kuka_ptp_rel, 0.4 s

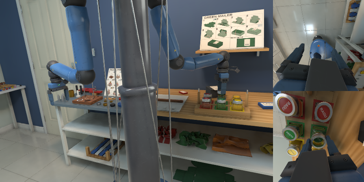R joints 98 11 86 0 -97 -163, 23 -637 923, 0 0 -100, 91 -42 0, 52. L joints 31 -7 111 0 -104 0, 345 375 946, 0 0 -100, 52 -86 0, 94. Torso joints 830. Base. Camera -924 284 1284, 91 -31 -26, -34 -94 -7

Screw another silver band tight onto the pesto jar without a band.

R: PTP_REL {A1 0.41, A2 0.12, A3 -0.39, A4 0.18, A5 0.17, A6 -0.57}
R: GRIP(41.8)
